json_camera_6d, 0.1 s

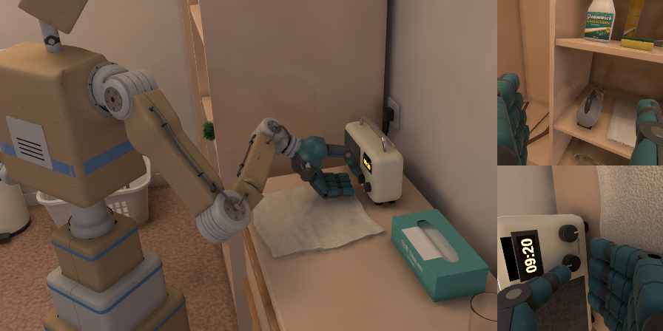R 283 31 1557, 87 43 24, -49 76 42, 24, tips 0 -27 180, 43 23 183, 14 23 183, -14 23 183, -43 23 183. L -378 -105 2145, 86 -24 45, 50 27 -82, 156, tips 0 97 180, 43 -93 183, 14 -93 183, -14 -93 183, -43 -93 183. Camera 1665, -8 -87 -48
{"right": {"position": [0.283, 0.031, 1.557], "rotation": [0.001, 0.481, -0.877, -0.493, 0.763, 0.418], "gripper": 0.024, "thumb": [0.000, -0.027, 0.180], "index": [0.043, 0.023, 0.183], "middle": [0.014, 0.023, 0.183], "ring": [-0.014, 0.023, 0.183], "little": [-0.043, 0.023, 0.183]}, "left": {"position": [-0.378, -0.105, 2.145], "rotation": [-0.080, -0.933, -0.352, 0.502, 0.267, -0.822], "gripper": 0.156, "thumb": [0.000, 0.097, 0.180], "index": [0.043, -0.093, 0.183], "middle": [0.014, -0.093, 0.183], "ring": [-0.014, -0.093, 0.183], "little": [-0.043, -0.093, 0.183]}}

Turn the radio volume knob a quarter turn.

{"right": {"position": [0.283, 0.035, 1.553], "rotation": [0.000, 0.481, -0.877, -0.494, 0.762, 0.418], "gripper": 0.024, "thumb": [0.000, -0.027, 0.180], "index": [0.043, 0.023, 0.183], "middle": [0.014, 0.023, 0.183], "ring": [-0.014, 0.023, 0.183], "little": [-0.043, 0.023, 0.183]}, "left": {"position": [-0.378, -0.105, 2.145], "rotation": [-0.082, -0.932, -0.352, 0.502, 0.267, -0.823], "gripper": 0.156, "thumb": [0.000, 0.097, 0.180], "index": [0.043, -0.093, 0.183], "middle": [0.014, -0.093, 0.183], "ring": [-0.014, -0.093, 0.183], "little": [-0.043, -0.093, 0.183]}}
